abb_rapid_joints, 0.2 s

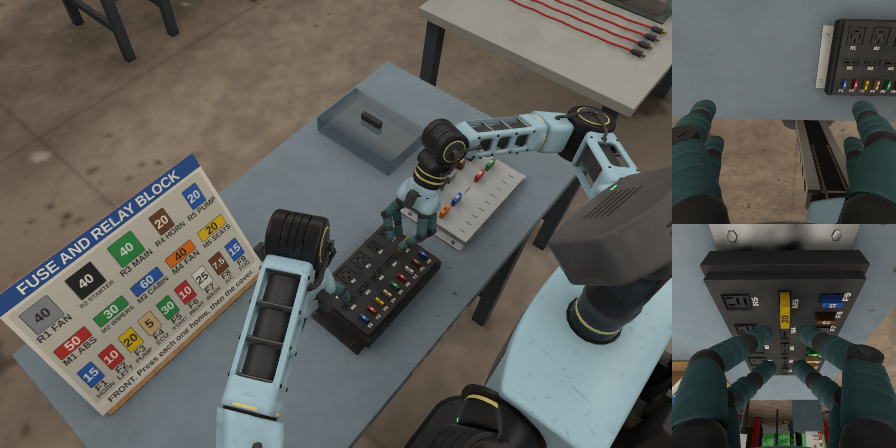R joints 66 55 -63 120 -86 78 61, 412 -101 104, 1 45 -89, -100 1 0, 19, tips 18 -17 131, 19 19 131, -19 15 131, -19 -15 130. L joints 121 57 -92 117 -64 103 -27, 379 202 254, 0 0 -100, 0 -100 0, 112, tips 19 66 131, 19 -66 131, -19 -66 131, -19 66 131. Torso joints 695. Base. Camera 96 441 1026, 39 -42 -82, -75 -66 -2
T_ROB_R: MoveAbsJ [65.6,55.2,-63.2,119.8,-86.1,78.4,60.9], vmax, fine, tool0;
T_ROB_R: g_MoveTo 19.3;
T_ROB_R: Set_thumb [18.1,-16.9,130.6];
T_ROB_R: Set_index [18.6,18.6,131.1];
T_ROB_R: Set_middle [-18.6,15.5,130.7];
T_ROB_R: Set_ring [-18.6,-15.3,130.5];
T_ROB_L: MoveAbsJ [121.4,56.9,-92.3,116.7,-63.5,103.4,-27.4], vmax, fine, tool0;
T_ROB_L: g_MoveTo 111.7;
T_ROB_L: Set_thumb [18.6,66.1,131.0];
T_ROB_L: Set_index [18.6,-66.0,131.1];
T_ROB_L: Set_middle [-18.6,-66.0,131.1];
T_ROB_L: Set_ring [-18.6,66.1,131.0];
Set_torso [695.3];
Set_base [0.0,0.0,0.0];

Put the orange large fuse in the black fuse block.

T_ROB_R: MoveAbsJ [66.1,62.5,-59.3,120.6,-79.6,80.9,55.6], vmax, fine, tool0;
T_ROB_R: g_MoveTo 17.8;
T_ROB_R: Set_thumb [18.0,-17.2,130.6];
T_ROB_R: Set_index [18.6,16.4,131.6];
T_ROB_R: Set_middle [-18.6,16.6,131.4];
T_ROB_R: Set_ring [-18.6,-16.5,131.1];
T_ROB_L: MoveAbsJ [121.4,56.9,-92.3,116.7,-63.5,103.3,-27.3], vmax, fine, tool0;
Set_base [0.0,0.1,0.0];
